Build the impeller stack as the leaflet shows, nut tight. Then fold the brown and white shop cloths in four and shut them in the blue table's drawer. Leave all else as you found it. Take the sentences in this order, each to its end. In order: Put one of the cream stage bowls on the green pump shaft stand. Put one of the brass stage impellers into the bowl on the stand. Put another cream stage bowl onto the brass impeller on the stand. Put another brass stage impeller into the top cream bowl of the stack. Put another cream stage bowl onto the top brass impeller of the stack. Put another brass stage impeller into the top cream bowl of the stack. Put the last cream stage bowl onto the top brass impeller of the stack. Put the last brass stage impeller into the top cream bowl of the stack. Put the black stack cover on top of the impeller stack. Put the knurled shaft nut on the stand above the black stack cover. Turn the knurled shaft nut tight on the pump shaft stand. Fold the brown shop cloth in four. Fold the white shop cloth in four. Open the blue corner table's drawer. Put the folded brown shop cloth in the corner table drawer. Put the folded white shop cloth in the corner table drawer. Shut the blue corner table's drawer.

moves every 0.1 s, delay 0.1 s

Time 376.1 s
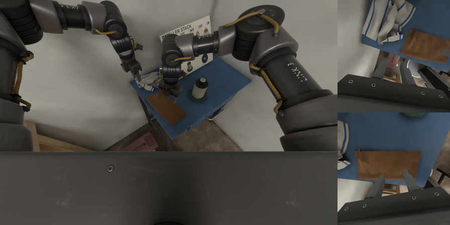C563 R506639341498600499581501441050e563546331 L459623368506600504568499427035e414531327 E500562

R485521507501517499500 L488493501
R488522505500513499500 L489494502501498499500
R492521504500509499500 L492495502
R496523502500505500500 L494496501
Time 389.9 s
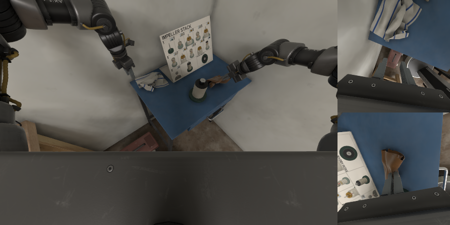C563 R596643384473588539551548428004e635554305 L452620369507600505571498430035e408527324 E500562

R513516481511499509500
R513515482511500508500
R513514482511500508500
R512512483510500507500
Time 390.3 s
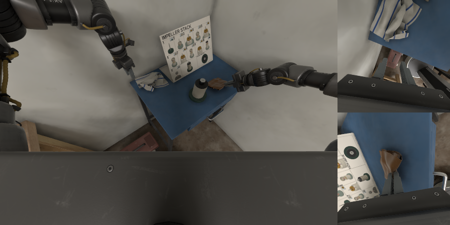C563 R601649377463577552545563437004e645562292 L452619369507600505571499430035e408527324 E500562

R512512482510500507500
R511510484509500507500
R512511484509500507500
R512510484509500506500
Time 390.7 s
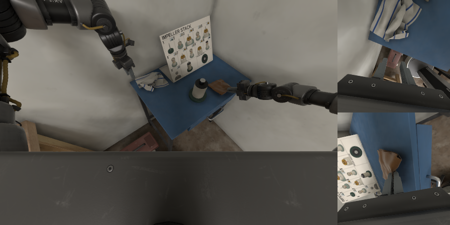C562 R606654370457566561538575446004e651568281 L452619369507600505571499430035e408527324 E500562

R512510484508500506500
R510508485507500506500
R509507487507500505500
R506506490505500503500
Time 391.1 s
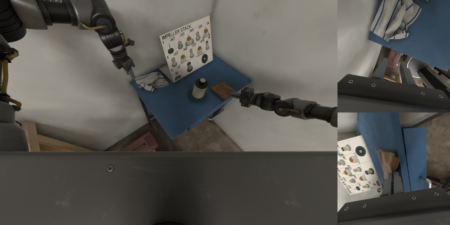C562 R611657364451555568532583455004e653573274 L452619369507600505571499430035e408527324 E500562

R504504494503500502500
hold
hold
hold
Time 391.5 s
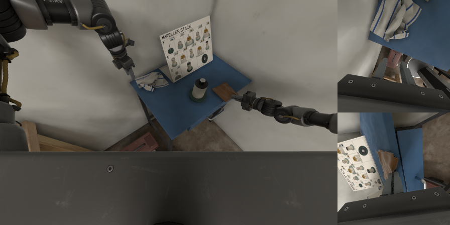C562 R613659361450550570529587459004e653576272 L452619369507600505571499430035e408527324 E500562

hold
R501500498501500501500
R502501496502500501500
R503502495502500502500
R502501496502500502500
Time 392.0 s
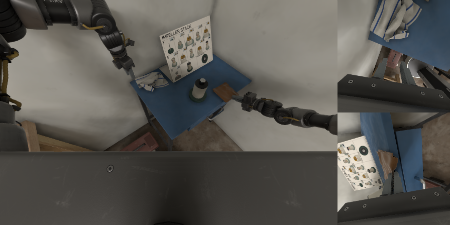C563 R613659361449549571529587461004e653576271 L452619369507600505571499430035e408527324 E500562

hold
R501500500501500500500
hold
hold
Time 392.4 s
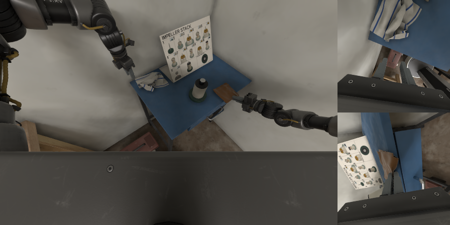C562 R614660360449547572527588462004e653577270 L452619369507600505571499430035e408527324 E500562

hold
R500500499500500500525
hold
hold
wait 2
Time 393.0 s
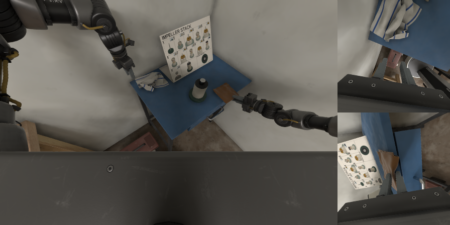C562 R614660360449547572527588462021e653577270 L452619369507600505571499430035e408527324 E500562

hold
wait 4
R502497496
R504494492500500499500
R506489488499499497500
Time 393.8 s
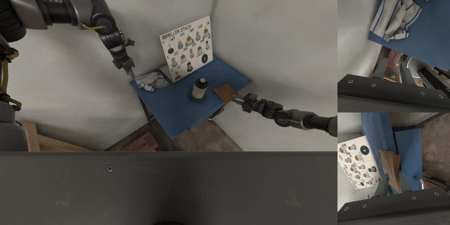C563 R614660359449547572527588462029e654577270 L452620369507600505571499430035e408527324 E500562

R504484485499497494500
R499477485499494490500
R493473485499492487500
R489469487499491485500
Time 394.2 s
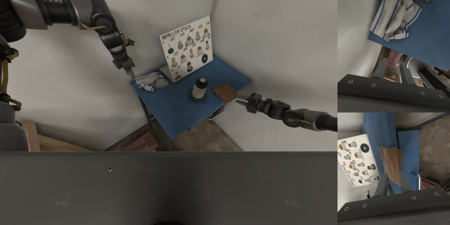C562 R615654354450552570536585462029e657570265 L452619369507600505571499430035e408528324 E500562

R486469489499491485500
R485468491499490484500
R484469491499490484500
R482470492499489484500
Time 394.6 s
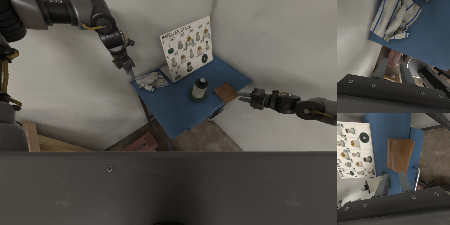C562 R610641349454563563557575467029e661560259 L452619369507600505571499430035e408528324 E500562

R479473493500488485500e500486506
R474476495500487486500
R471479496500487487500
R468481496500486487500
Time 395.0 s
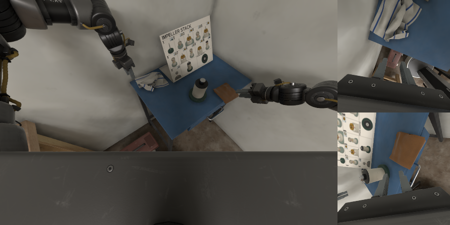C562 R602630347459572556576561477029e661554260 L452619369507600505571499430035e408527324 E500562

R468482496500485488500
R467483496500485488500
R467483496500486488500
R467483496500486488500
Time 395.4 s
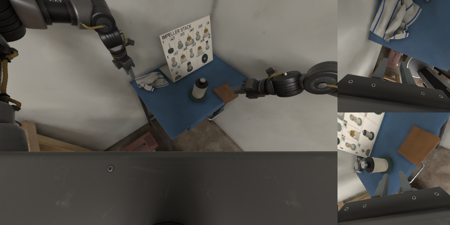C562 R590623345462579548588547494029e658551269 L452619369507600505571499430035e408527324 E500562

R468482497501485488500
R468482497501485488500
R468482496500486488500e475476539
R468482496500486488500e470473540
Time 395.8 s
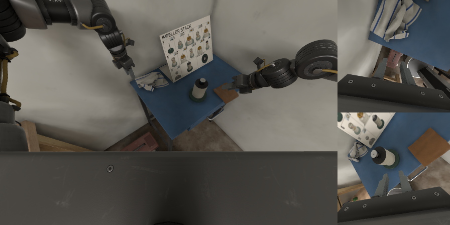C563 R577616344466584542594531513029e651545283 L452619369507600505571499430035e408527324 E500562

R467483497500485488500e467473539
R465488499501485489500e465476537
R462491502501484491500
R457498506501483493500
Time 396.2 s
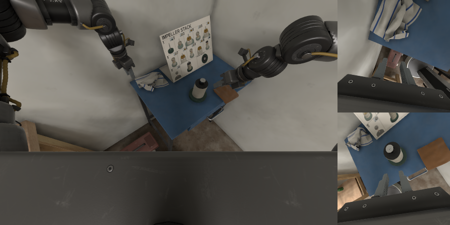C562 R564610343472589536593516532029e639535299 L452619369507600505571499430035e408527324 E500562

R454503510502483495500
R451508513502483496500
R449509514502482497500
R449510514502481498500e457504526
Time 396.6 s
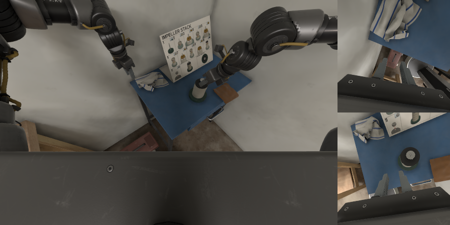C562 R546610346472591532584507554029e622532313 L452619369507600505571499430035e408527324 E500562

R449510514502481498500
R450510515503482498500
R451512514502483498500
R453515516502485498500
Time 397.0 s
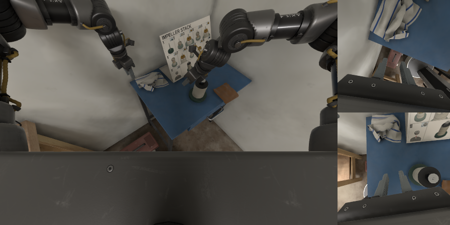C562 R525615353468591526567503574029e605534323 L452619369507600505571499430035e408527324 E500562

R455520517502486499500
R458526518502489499500
R462530519501492500500
R464533520500494500500
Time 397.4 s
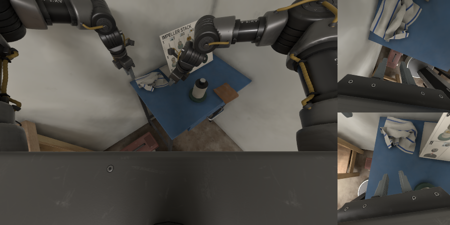C563 R505624360465592521551500586029e583543330 L452619369507600505571499430035e408527324 E500562

R466534520500495500500
R465535520501495500500
R466534520501495501500
R469531519501496501500
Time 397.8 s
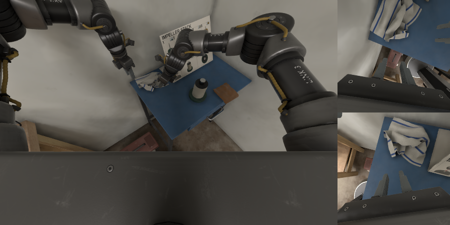C563 R492636367464592518544500590029e570551331 L452619369507600505571499430035e408527324 E500562

R474527516501496500500
R481519512501497500500
R488512508
hold
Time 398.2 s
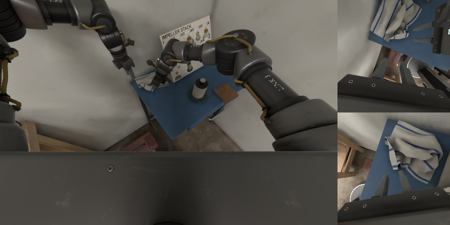C563 R481647374463591516538500592029e554559329 L452619369507600505571499430035e408527324 E500562

R499502501
hold
R501500500500500500500
hold
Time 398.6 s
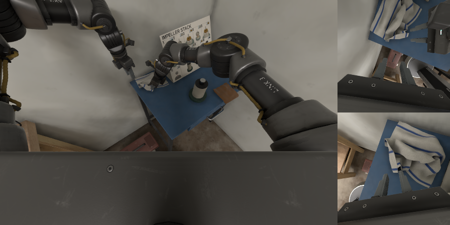C562 R480648375463591516538499592029e552561329 L452619369507600505571499430035e408527324 E500562

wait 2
R500502501
R499504501
R498507502
R498510503
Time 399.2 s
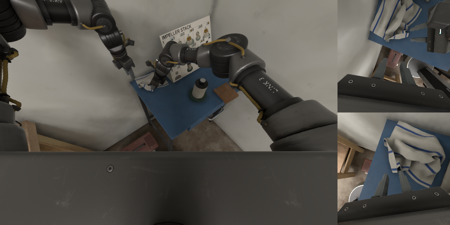C562 R480649375463591516538499592029e551561329 L452619369507600505571499430035e408527324 E500562

R496513503
R495515503
R495515503
R495512502
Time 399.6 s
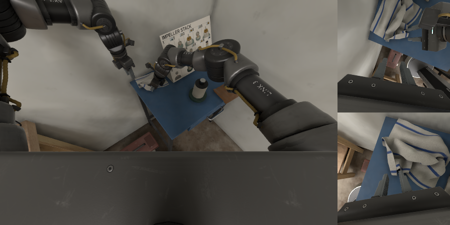C563 R479654376463591516538500592029e547565327 L452619369507600505571499430035e408527324 E500562

R497508502
R498505501
R500503501
R500501500
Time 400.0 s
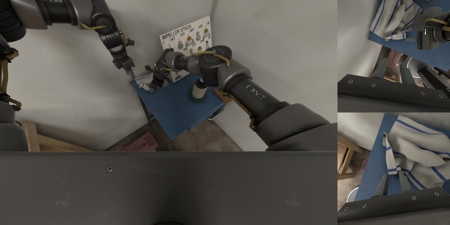C563 R477658377463591516538500592029e544568326 L452619369507600505571499430035e408527324 E500562

hold
hold
R500499500500500500493
hold
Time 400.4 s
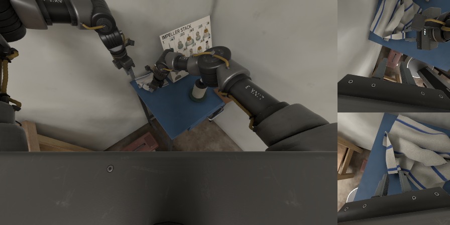C563 R477658377463591516538499592025e543568326 L452619369507600505571499430035e408527324 E500562

R500500500500500500493
R500500500500500500493
R500500500500500500493
R500500500500500500495
